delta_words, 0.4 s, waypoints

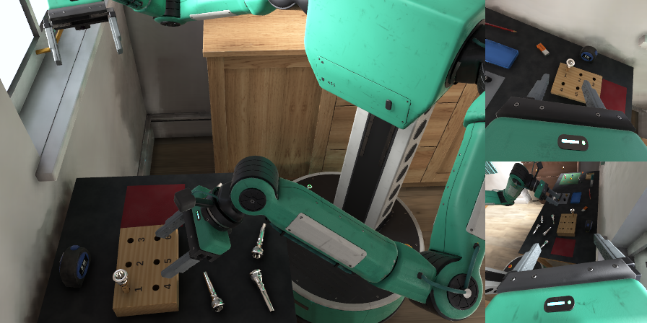R -312 516 762, 29 50 -81, -94 -2 -35, 110. L -131 667 393, -71 68 -15, -24 -4 97, 68. Camera 840, 0 74 67, 100 0 0

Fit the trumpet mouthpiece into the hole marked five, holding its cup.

R right 0 tipaway 0 L left 53 down 32 away 7 tipnear 1 ccw 5 tipright 2
